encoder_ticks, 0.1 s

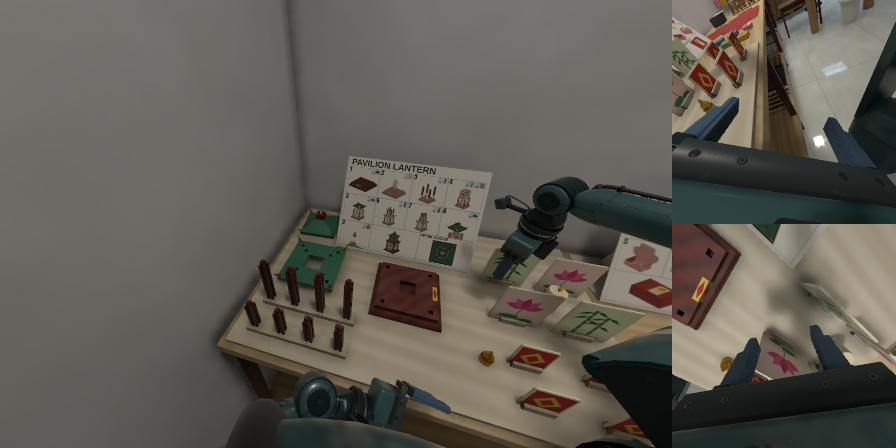R joints 66 87 -78 96 84 -74 -11, 394 -525 148, 9 -5 -100, 35 -94 7, 65. L joints 13 7 -65 97 73 -59 77, 163 -195 58, -44 -81 -39, -60 58 -55, 110. Torso joints 429. Base. Camera 113 -22 590, 76 -20 -62, -26 -97 0
2804,3042,1162,3136,3007,1203,1919,65,2196,2124,1306,3155,2878,1380,2926,110,429,0,0,2048

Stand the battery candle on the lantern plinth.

2776,3112,1153,3089,3072,1285,1884,62,2196,2124,1306,3155,2877,1380,2926,110,429,0,0,2048
